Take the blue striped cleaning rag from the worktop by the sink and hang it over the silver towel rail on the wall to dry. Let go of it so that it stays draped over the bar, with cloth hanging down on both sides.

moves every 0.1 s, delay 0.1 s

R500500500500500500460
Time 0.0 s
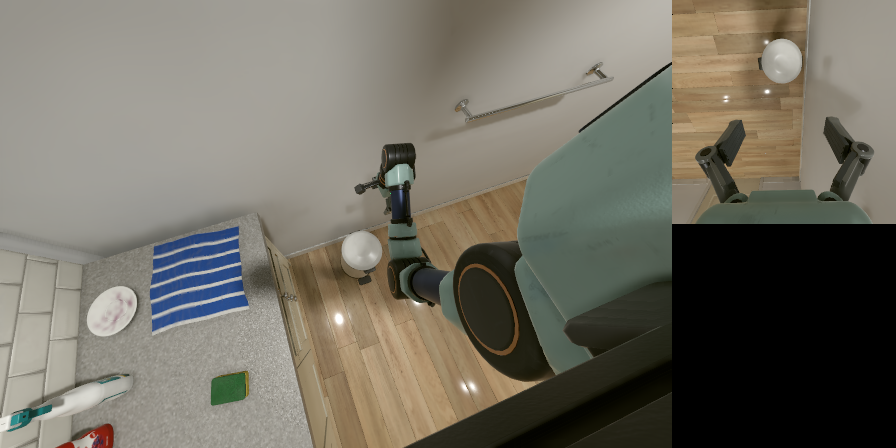C568 R540677343500600500467500594096e546641270

R496500499500501500460
R490500498500502500460
R478500496500504500461
R466501493500506500500
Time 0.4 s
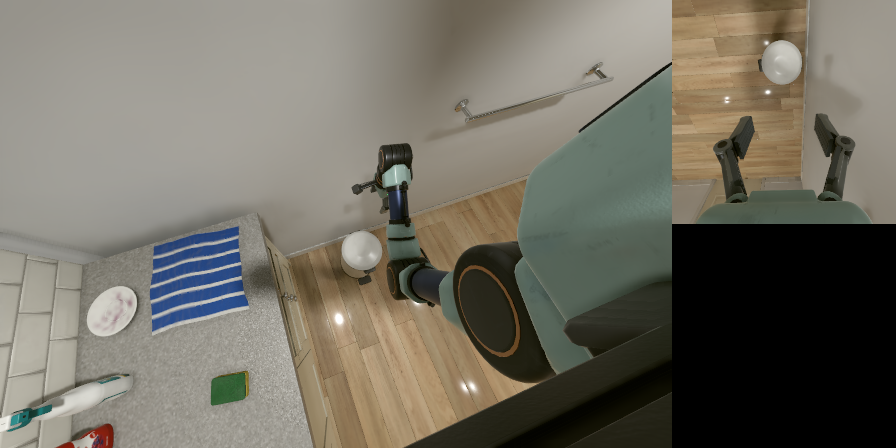C568 R537677342500600500469500595070e546641269

R456501491500508500500
R451501489500509501500
R448501488500509501500
R450501486500509501500
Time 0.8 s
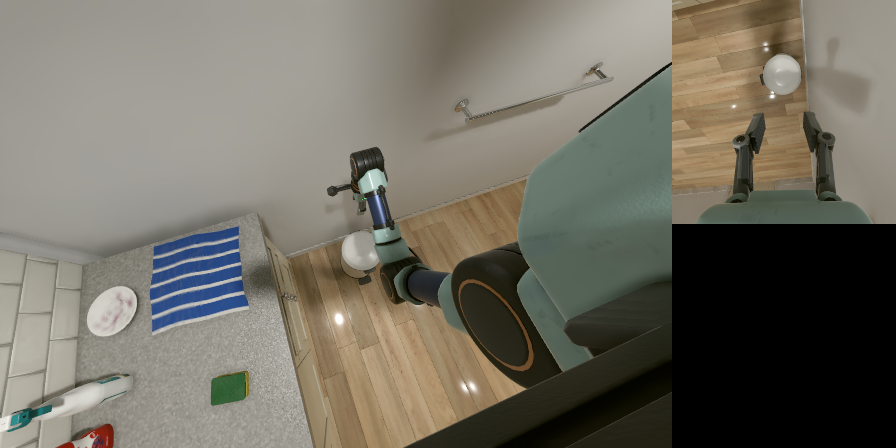C568 R518677338501600500481500598050e542641269

R449501483500509501500
R450501481500509501500
R451500480499509501500
R452500478499509501500
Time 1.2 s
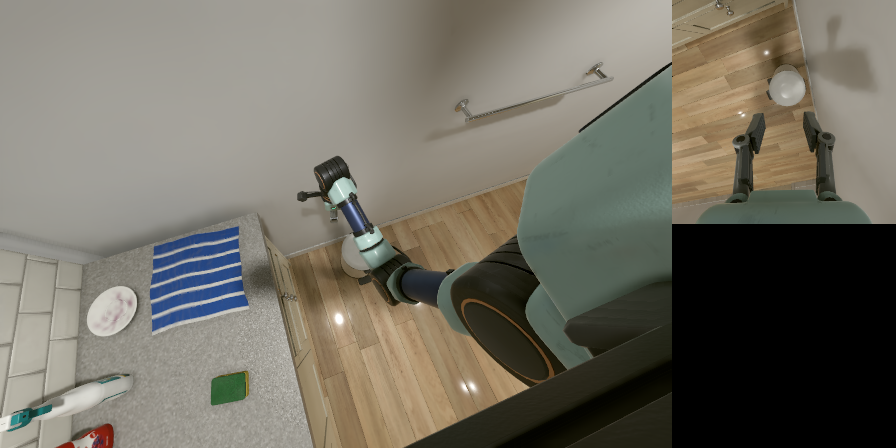C568 R493677329501600500496500600050e536640269

R452501475500509501500
R453501473500509501500
R455501471499508501500
R455500470499508501500
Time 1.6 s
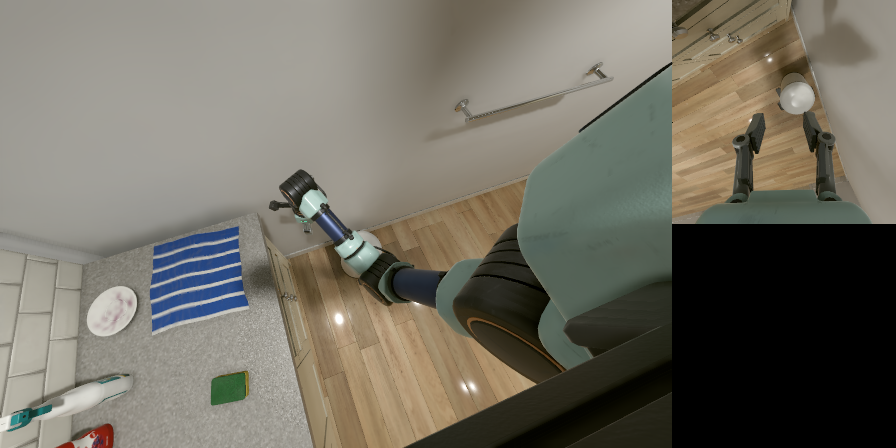C568 R476678319501600500508499600050e530639269

R457500468500508501500
R459501467500508501500
R461501464499508501500
R461500463499509501500
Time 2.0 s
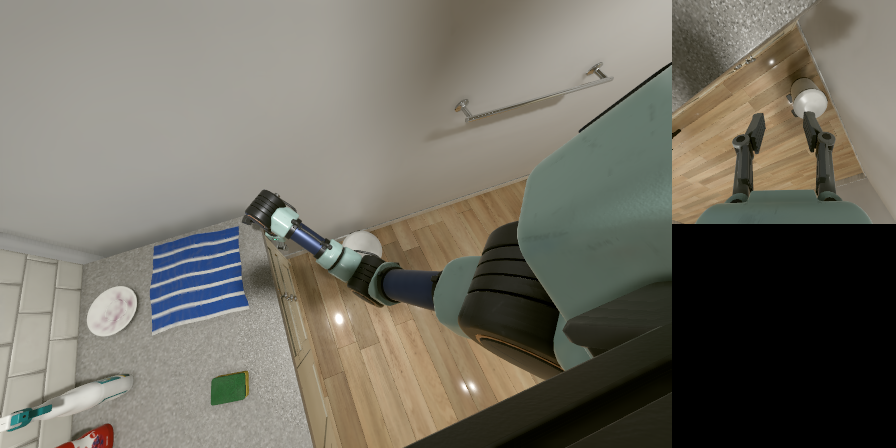C568 R455678303501600501521499598050e520637267

R463500462499509501500
R464500460500508501500
R466501458500508501500
R468501457499508501500
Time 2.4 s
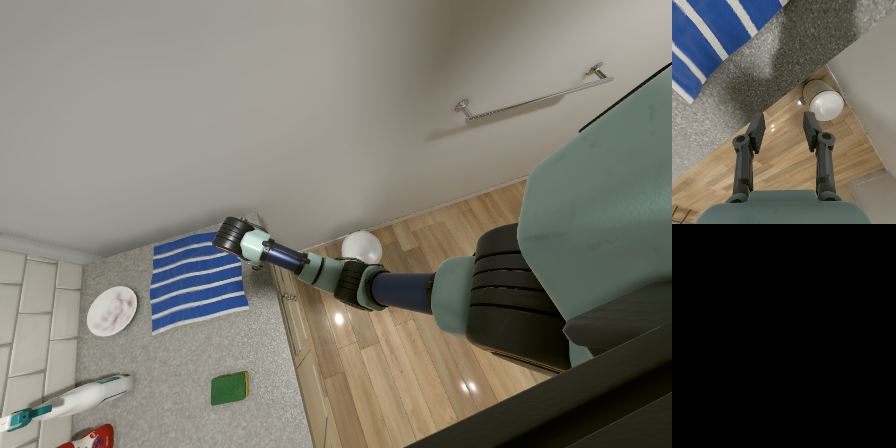C568 R441679288500600501532499595050e514635264

R470500457499508500500
R470500455499508500500
R472500457499507501500
R476501461500507501500
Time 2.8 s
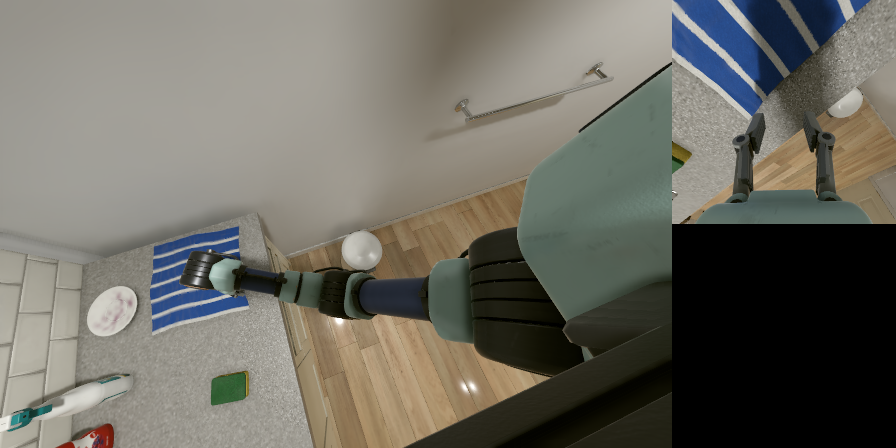C568 R428679269501600500543499590050e504631259

R481500469500506501500
R487499479499503501500
R493500489499502500500
hold
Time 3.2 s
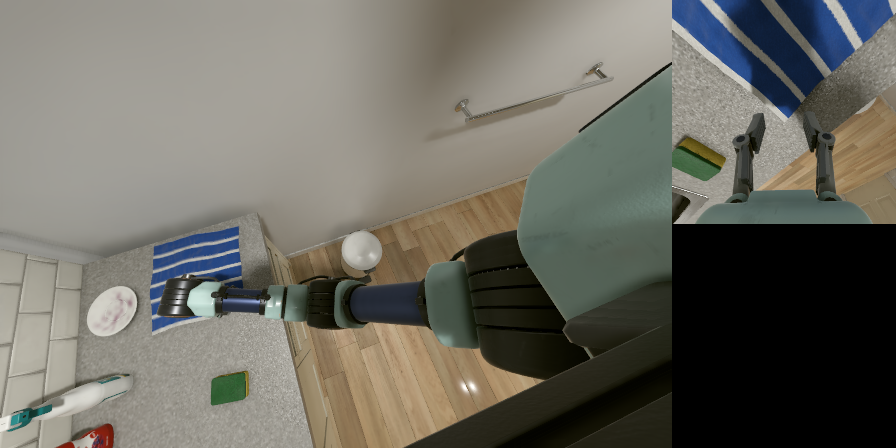C568 R421679257500600500549500587050e498627254

hold
hold
hold
R500507501
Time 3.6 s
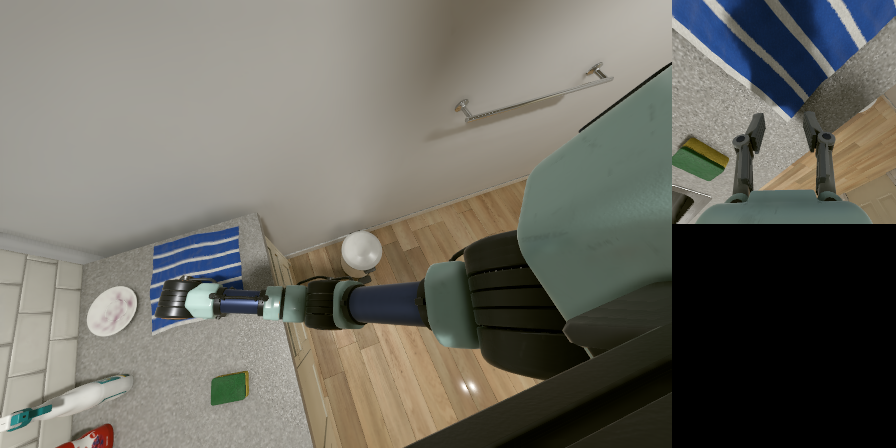C568 R421679256500600500550500587050e497627254

R500514502
R501520502
R501523502
R501521501
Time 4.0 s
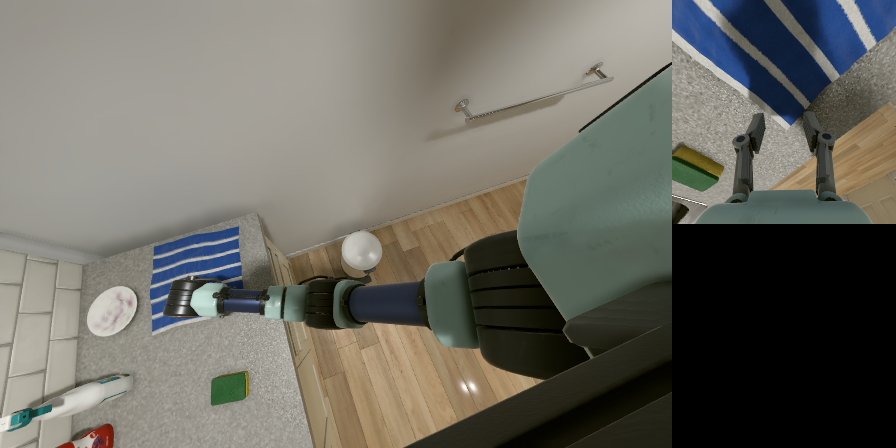C568 R421686257501600500550500587050e497627254

R500517500
R500514500
R500511500
R500506500
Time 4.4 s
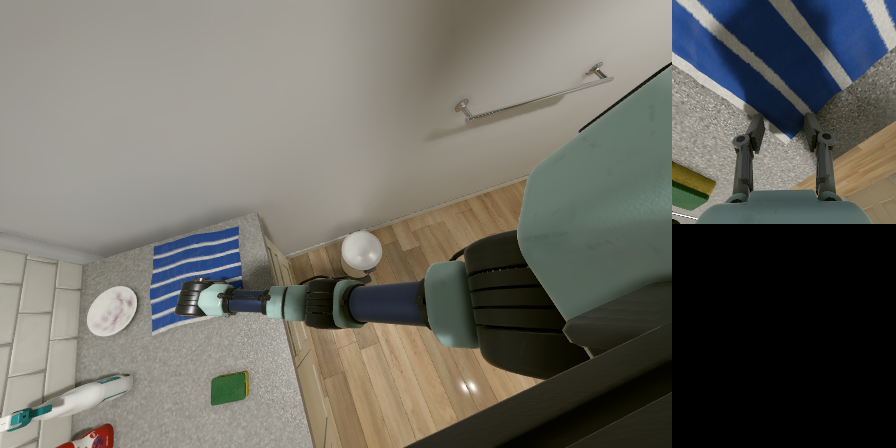C568 R421693257500600500550500587050e497627254

R502506500
hold
hold
R502503500500500500490
R502501500500500500490
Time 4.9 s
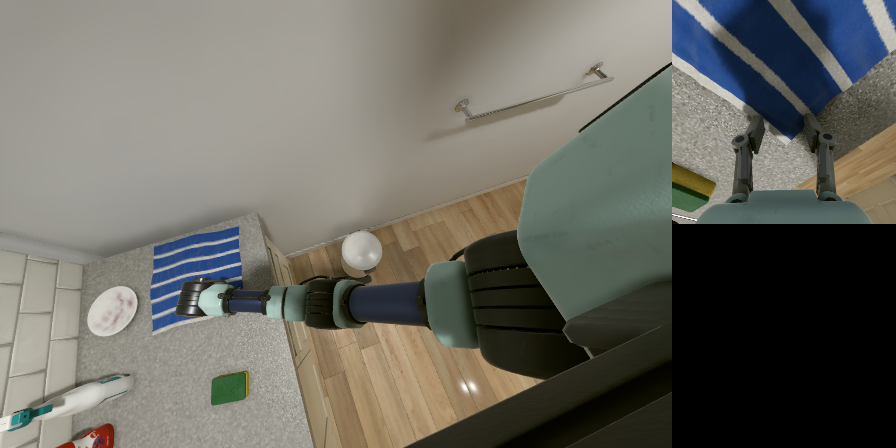C568 R421693257500600500550500587051e497627254

R502501500500500500490
R502501500500500500490
R502501500500500499490
R501501500500500499490
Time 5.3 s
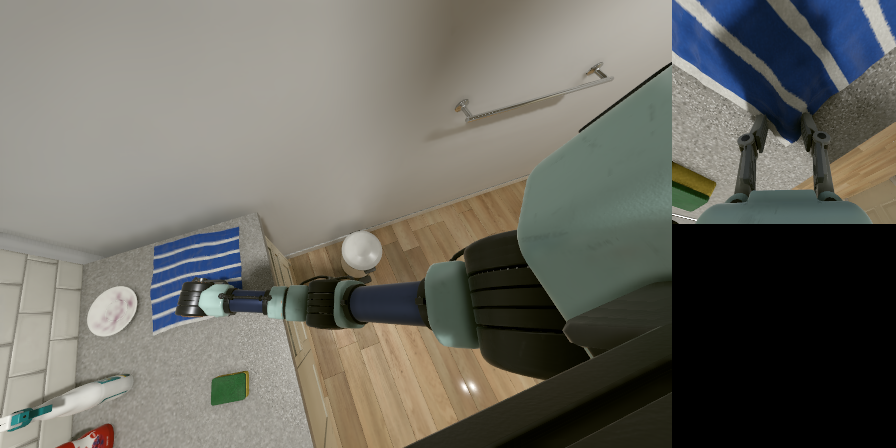C568 R421692257499600500550500587041e498627254

R501501500500500500490
R501500500500500500490
R501495500500500499490
R501489500500500500490
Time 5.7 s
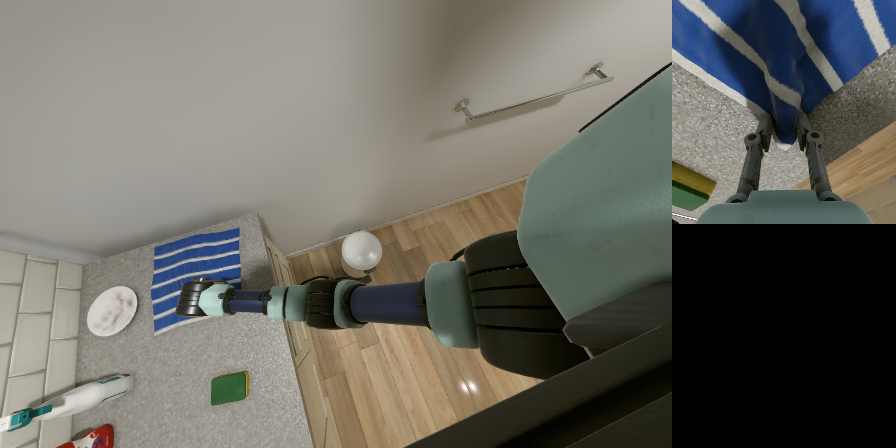C568 R421692257500600500550500587030e497627254

R498481501501500502490
R497475502502501503490
R493468504503502505485
R493474504504502505500
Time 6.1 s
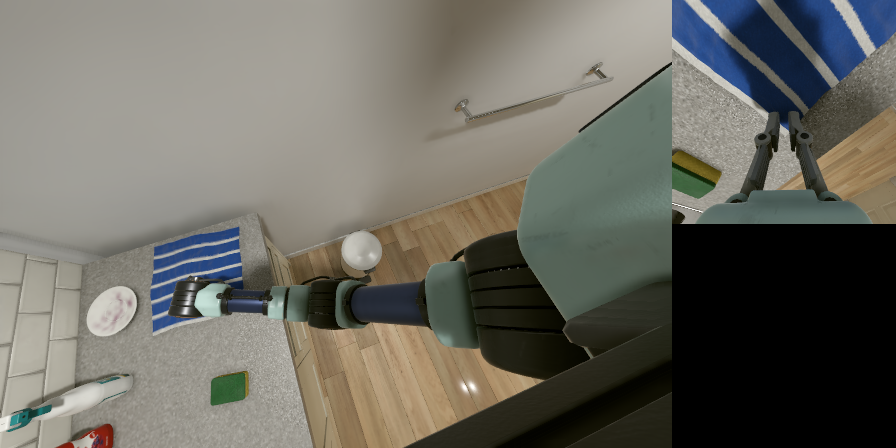C568 R420685257497600502550500586009e499628254

R496488502
hold
hold
R500506500499500499540
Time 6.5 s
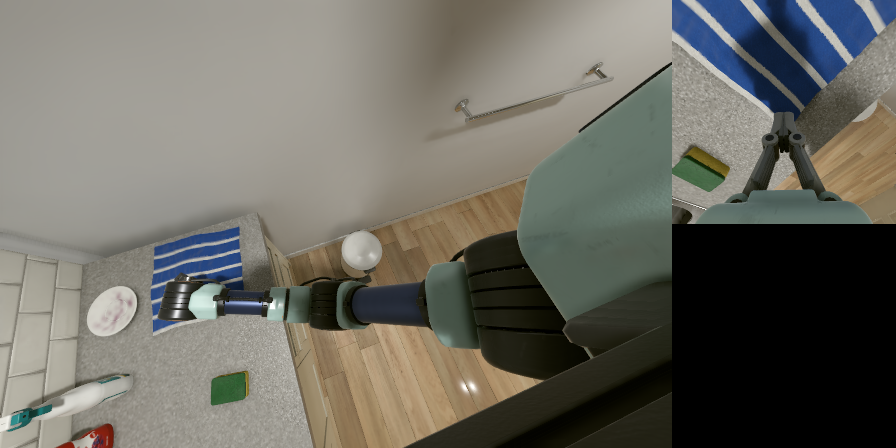C568 R419678258493600505552499585000e499628253

R500512500498499498540
R501517500498499496540
R500519500497499496540
R500519500497499497536
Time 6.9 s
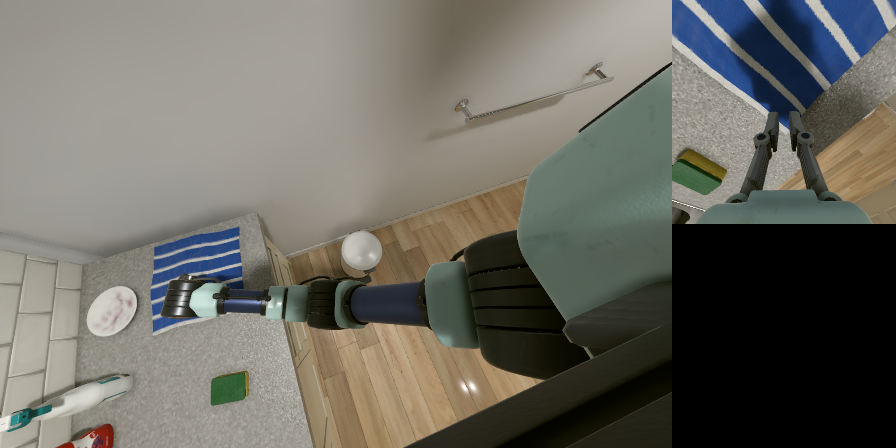C568 R419682259496600503551499586020e497627254

R501516501498499498500
R501514500
R500513500
R500512500
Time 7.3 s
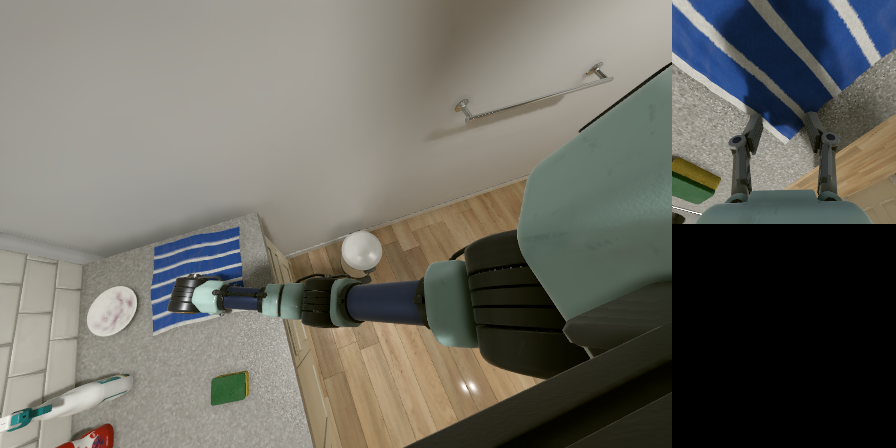C568 R419690259500600500550500587056e495626255

R500510500
R500506500500500500500
hold
hold
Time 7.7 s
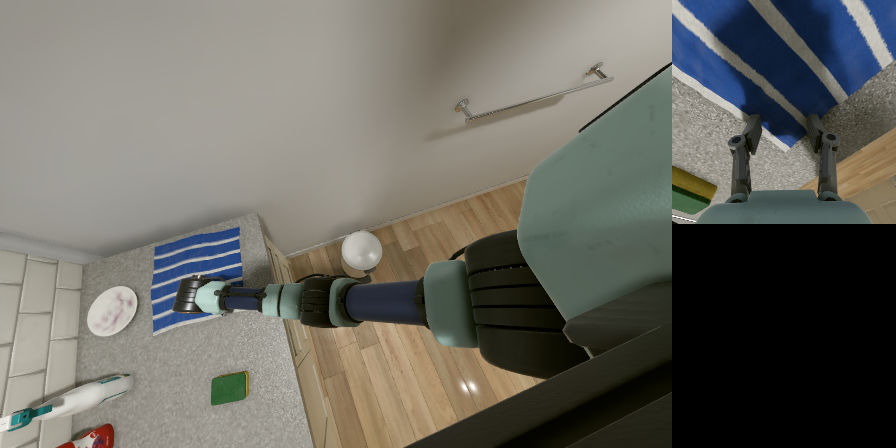C568 R419693259500600500550500587056e495625255

R501503500500500500490
R501503500500500500490
R501502500500500500490
R503503500500500499490
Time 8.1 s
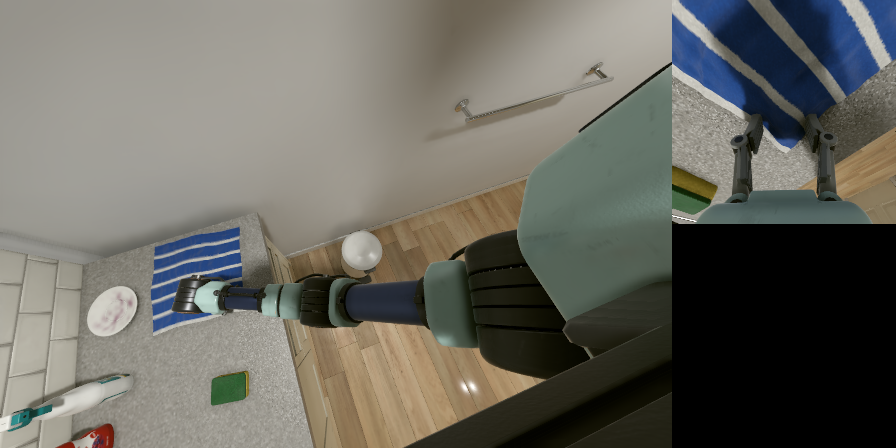C568 R418693259500600500550500587048e495625255

R503502499500500499490
R502502499500500500490
R502502500500500500490
R502503500500500500490
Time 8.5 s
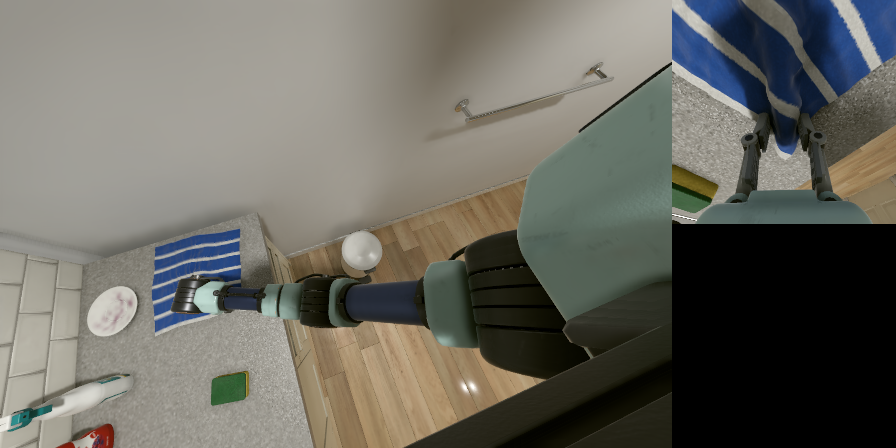C568 R418692259500600500550500586030e495625255

R502503500500500500490
R502503500500500499490
R502503500500500499491
R501503500500500500493
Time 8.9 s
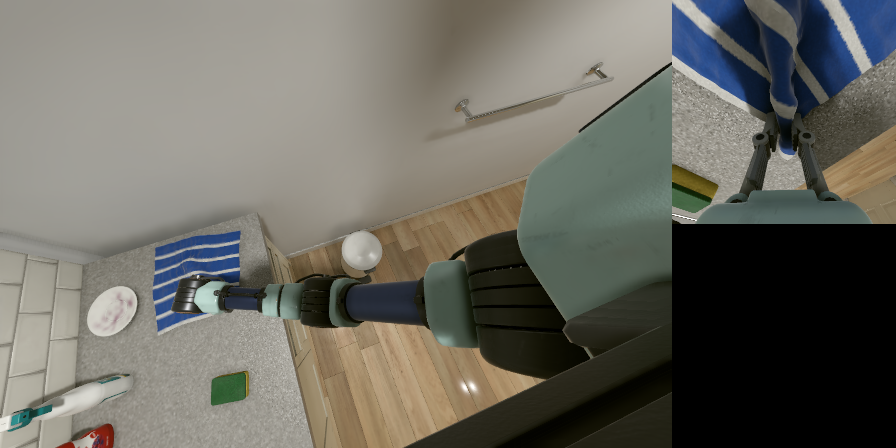C568 R419692259500600500550500586013e495625255

hold
R502502500500500500495
hold
hold
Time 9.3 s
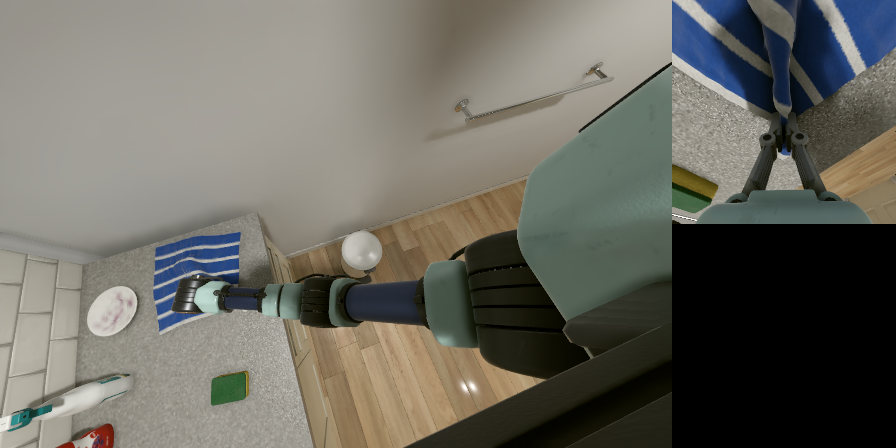C568 R419692259500600500550500586002e495625255

R501496500
R501489500
R499481500501500501500
R497476501502500502500
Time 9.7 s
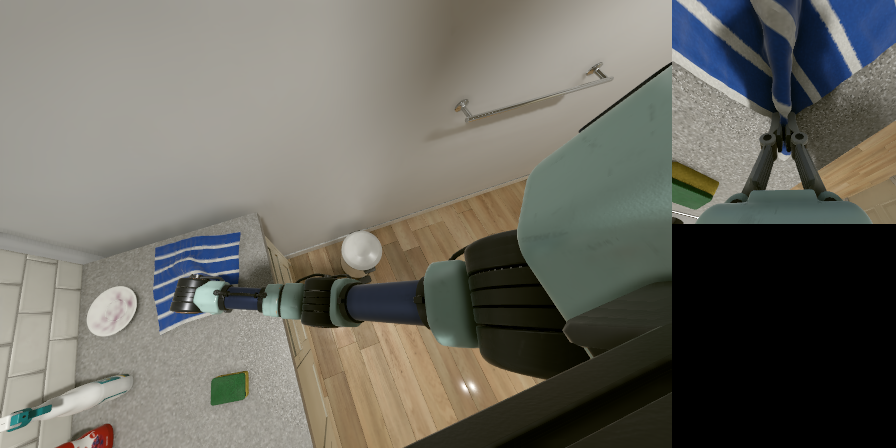C568 R419690259499600500550500586002e495626255

R495470503503502504500
R492465505505503507500
R489459506507503509500
R487453507508504511500
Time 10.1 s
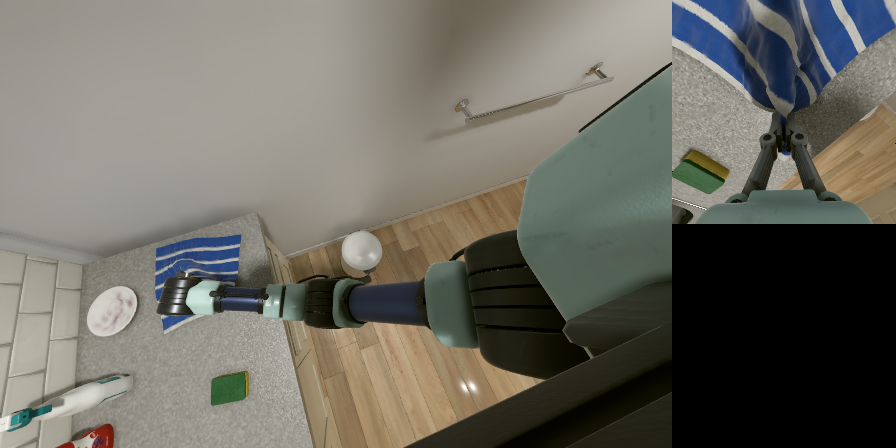C568 R416675260491599506553500585002e497627254

R487450509509505512500
R489449511509505512500
R492449513509506512500
R495449516510507512500
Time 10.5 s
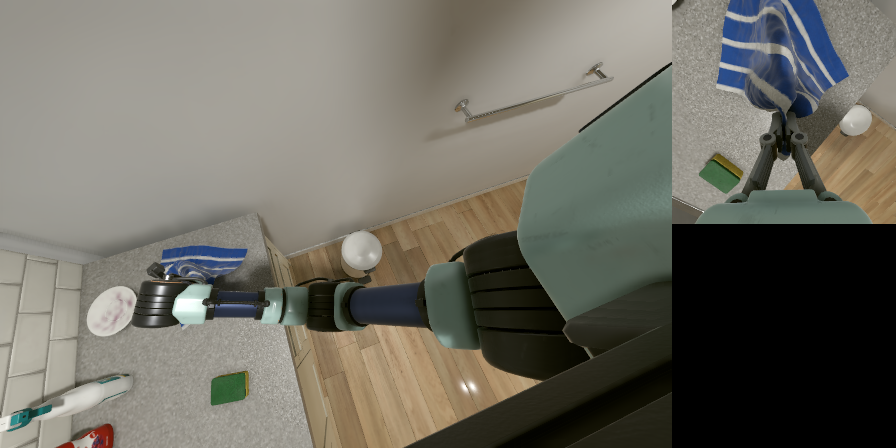C568 R412656264476596517557499582002e497627253

R499450518511508511500
R501451520511508511500
R505452522511508511500
R507453524511509510500
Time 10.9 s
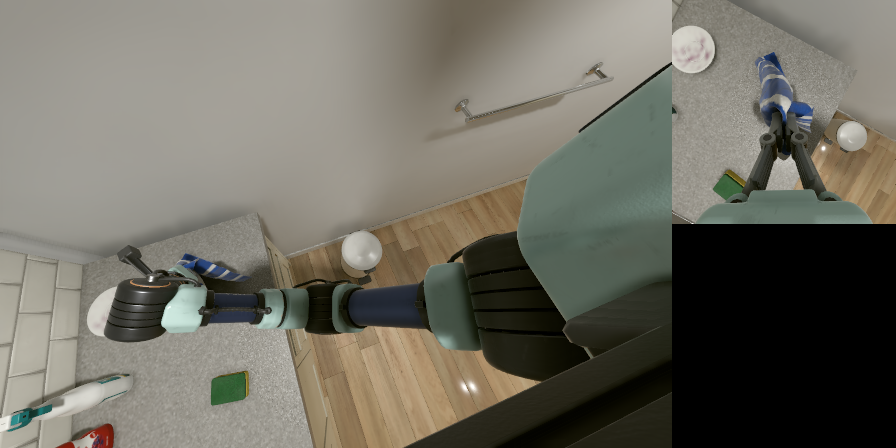C568 R411632272461585536567499574002e496626252

R509453525511510510500
R510452525511510510500
R512452524512510509500
R512453523511509508500
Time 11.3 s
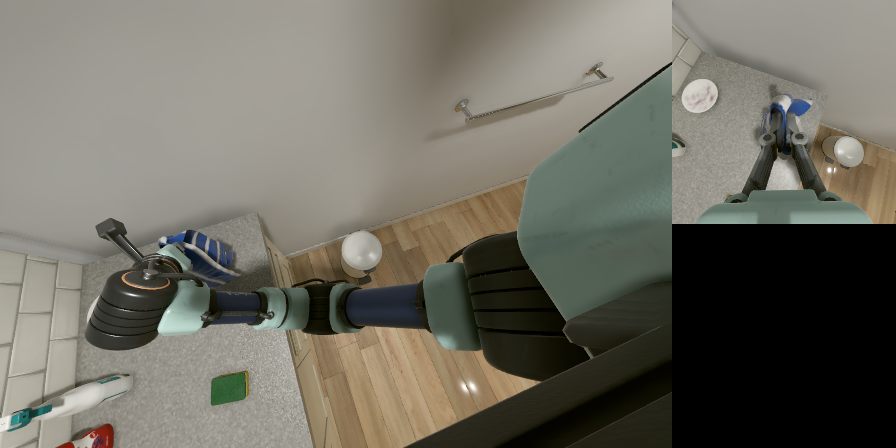C568 R415614281456573551575499566002e494625252

R512452523510509507500
R512452523510509506500
R512451522510509506500
R513451521510509506500
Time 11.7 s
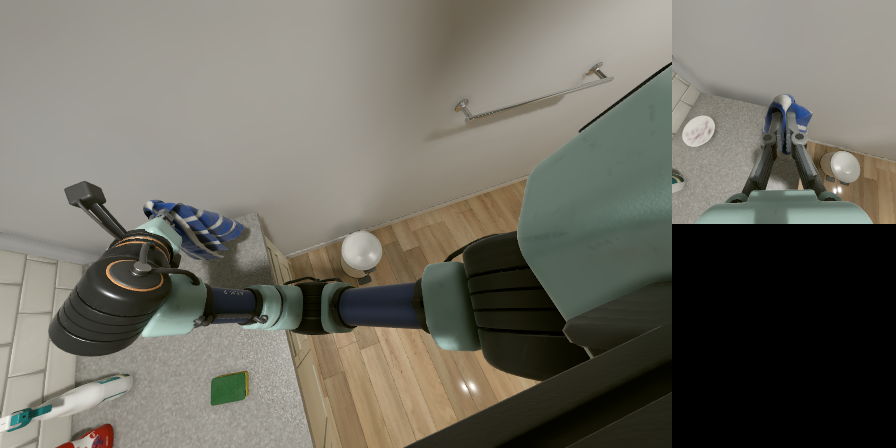C568 R420593291456560567583499556002e489621252

R513451520510508505500
R513451519510508505500
R513451519509508505500
R513452519509508504500
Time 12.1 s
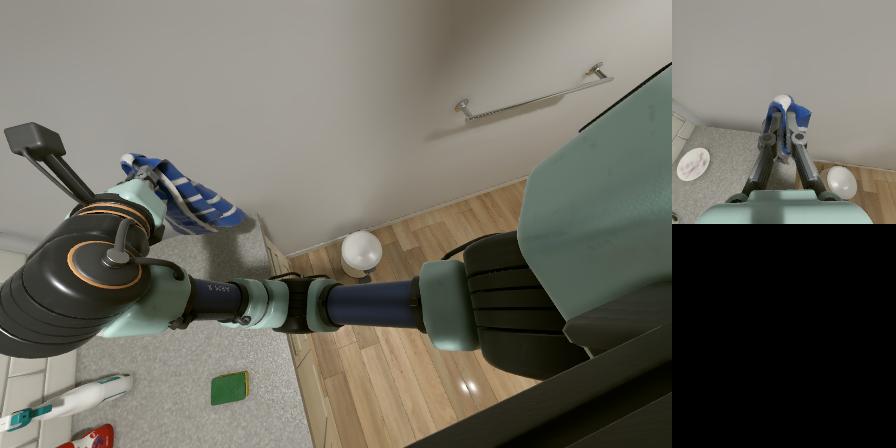C568 R426572300460547579589499546002e482614253

R512456517508508504500
R511461515507507504500
R508470511506505503500
R505483506504503501500
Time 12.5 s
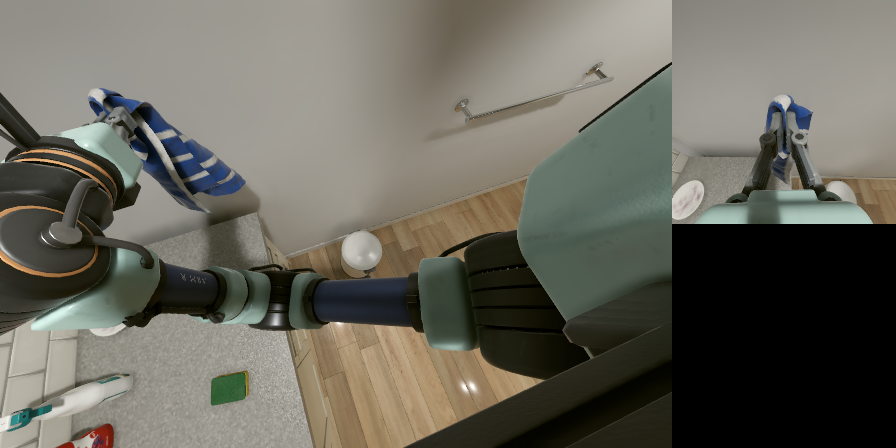C568 R431552307467535588594500535002e475605255

R503492503
hold
hold
hold
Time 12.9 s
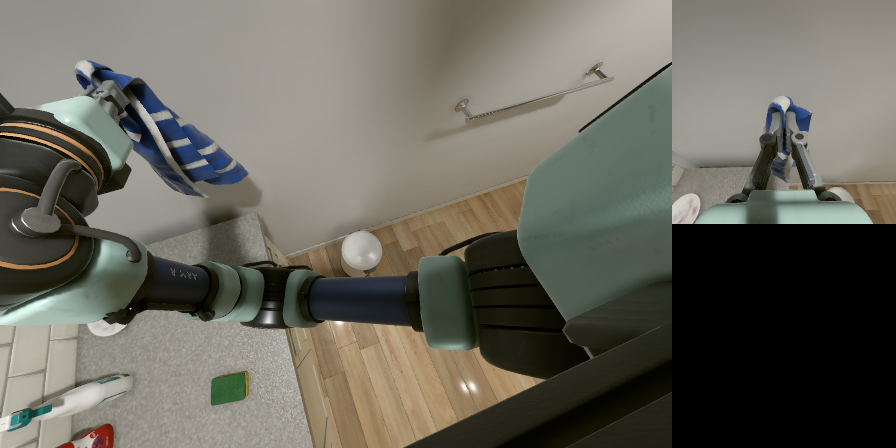C568 R433548309469532590594500533002e473602256

hold
hold
B499500500
B495500500
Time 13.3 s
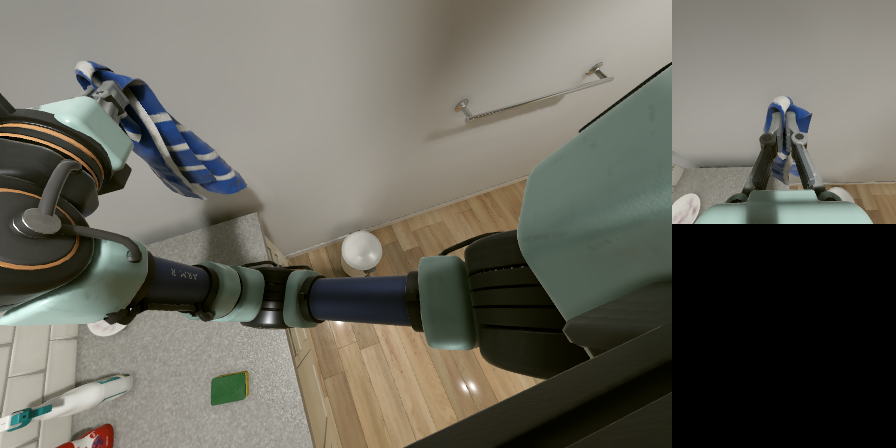C568 R433548309469532590594500533002e473603256

B491500500
B486500500
B481500500
B476500500
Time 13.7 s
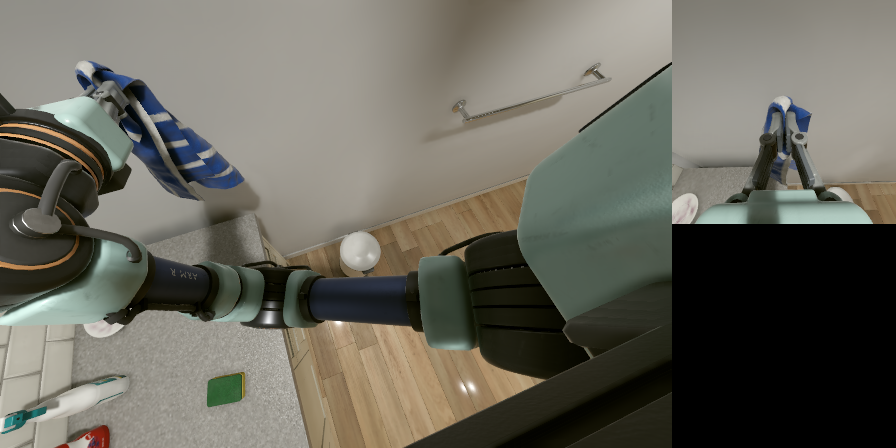C568 R433548309469532590594500533002e473603256

B472500500
B468501500
B464501500
B459500501
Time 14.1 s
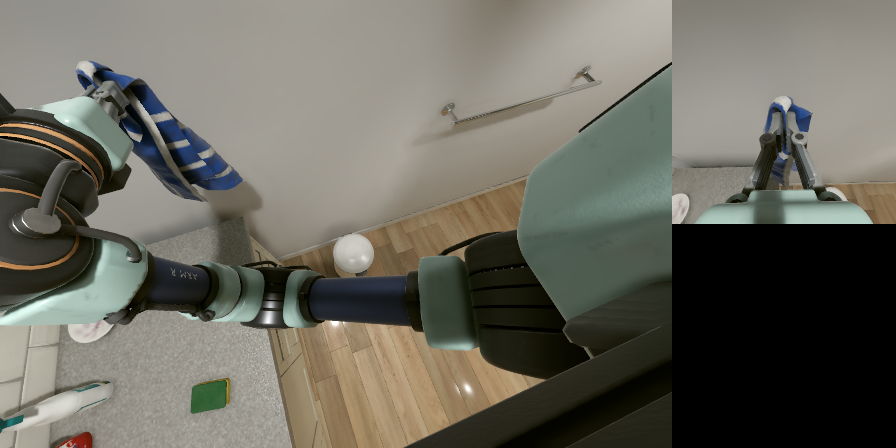C568 R433548309469532590594500533002e473603256

B455500501
B453500500
B449501500
B446501500
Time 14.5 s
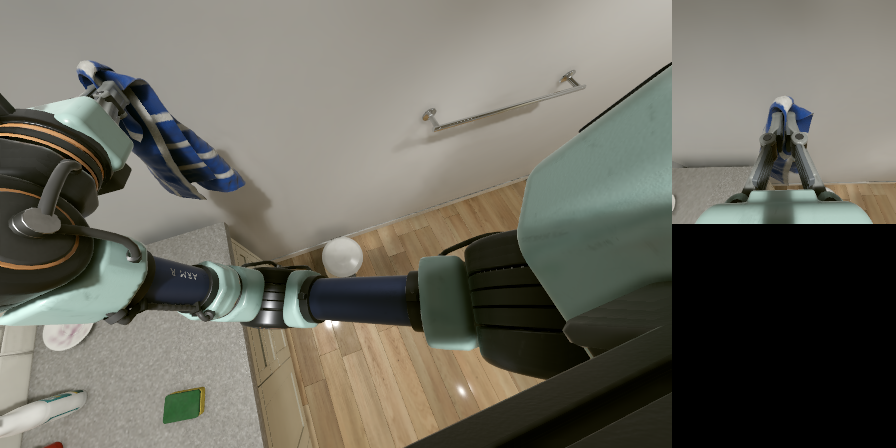C568 R433548309469532590594500533002e473603256

B442501500
B440500500
B436500501
B435500501
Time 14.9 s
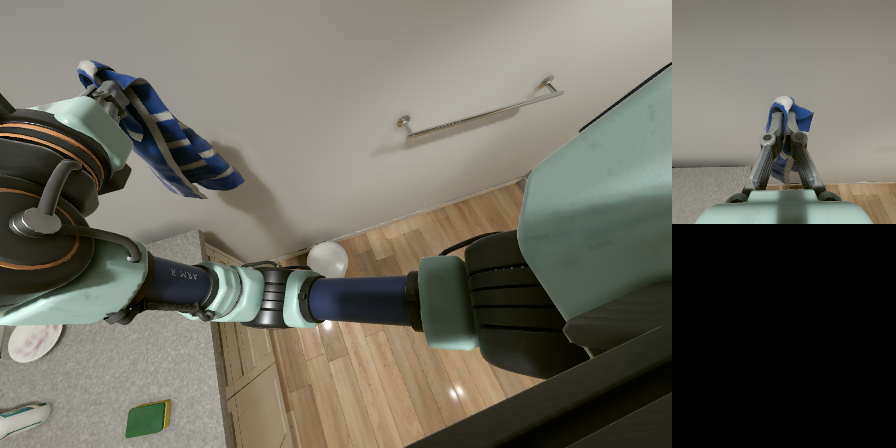C568 R433548309469532590594500533002e473603256

B432501500
B431501500
B429501500
B428500500
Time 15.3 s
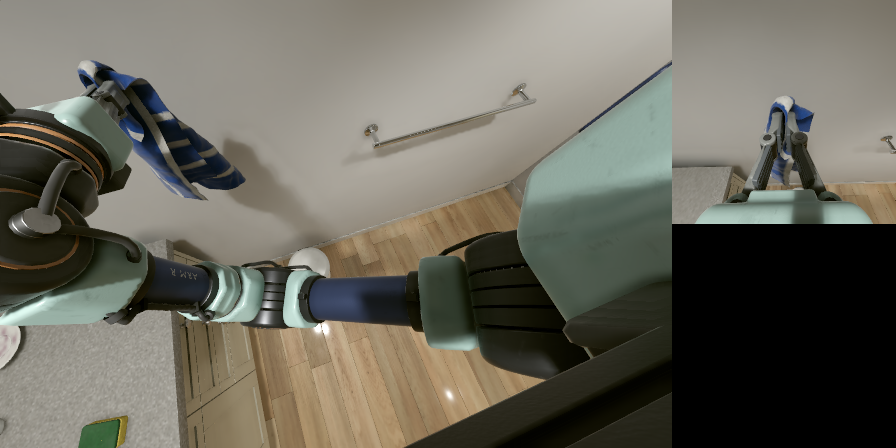C568 R433548309469532590594500533002e473603256

B425500500
B426501501
B425501501
R500500500 B426501500
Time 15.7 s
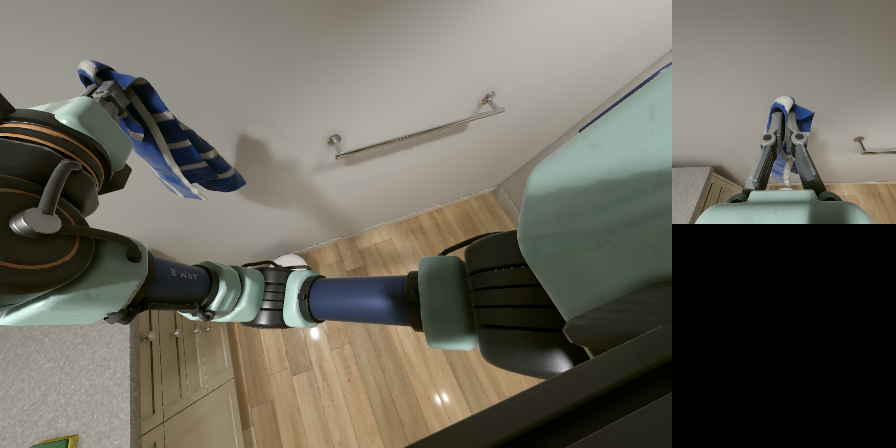C568 R433548309469532590594500533002e473603256

B426501500
B425501500
B427500501
B426500501
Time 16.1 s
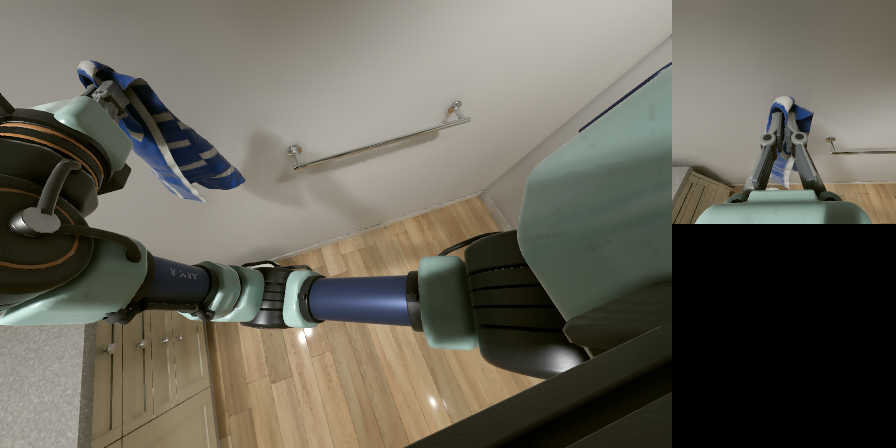C568 R433548309469532590594500533002e473603256

B428500500
B431501500
B433501500
B434501500
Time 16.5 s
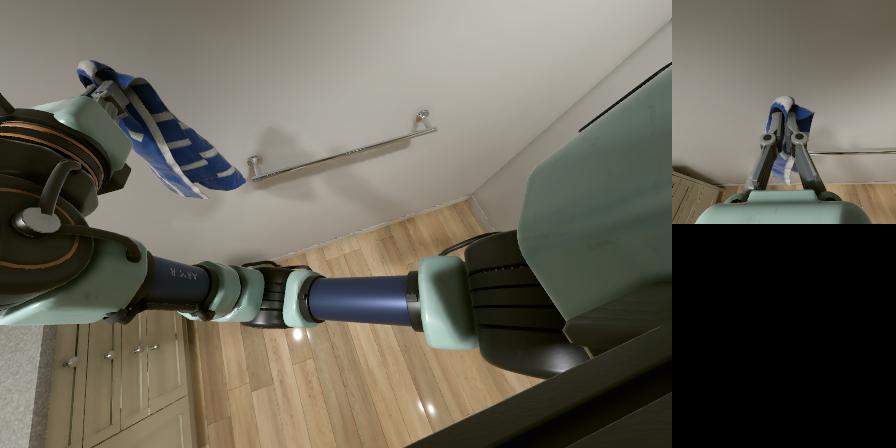C568 R433548309469532590594500533002e473603256

B436500500
B440500501
B444501501
B445501500
